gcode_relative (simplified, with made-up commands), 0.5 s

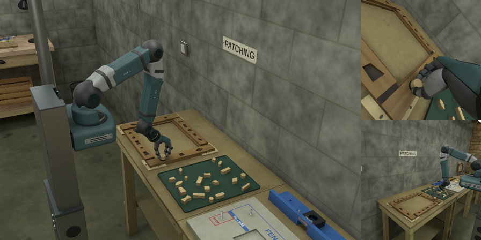R 423 80 51, -1 0 -100, 98 17 -1, 24, tips 16 25 124, 22 65 125, 4 65 125. Base. Camera -255 -1377 1073, 42 78 -46, 88 -47 0

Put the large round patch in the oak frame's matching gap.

G91 G1 X0.0 Y0.0 Z-6.5 A-0.1 B0.3 C0.2 S9.5
